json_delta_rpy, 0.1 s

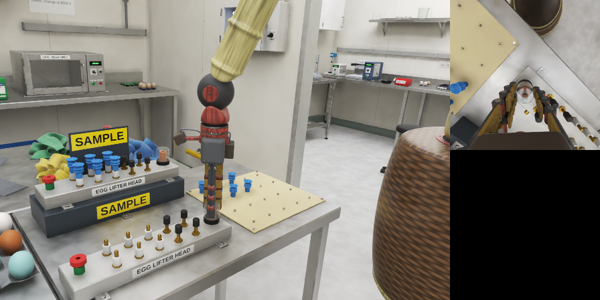R 462 341 929, -1 0 -100, -77 64 0, 35. Base. Camera -159 793 1319, 75 -59 -31, -60 -80 5

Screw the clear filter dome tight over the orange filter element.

{"arm": {"grip": 0.37}}
